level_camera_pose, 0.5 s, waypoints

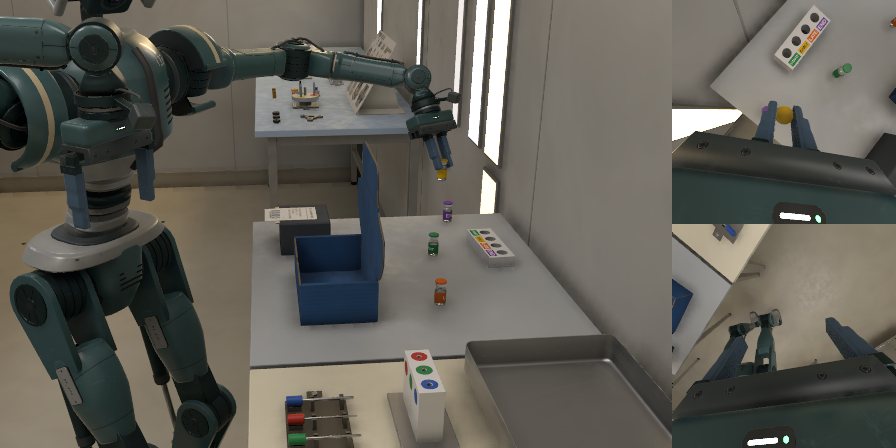R -293 344 944, 0 100 0, -48 0 -88, 110. L 251 520 1707, 28 87 -42, -83 0 -56, 21. Base. Camera 1521, 0 37 93, 100 0 0
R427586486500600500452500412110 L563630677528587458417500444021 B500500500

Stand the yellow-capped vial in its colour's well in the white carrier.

L563630677529587459418500443014 B545514407
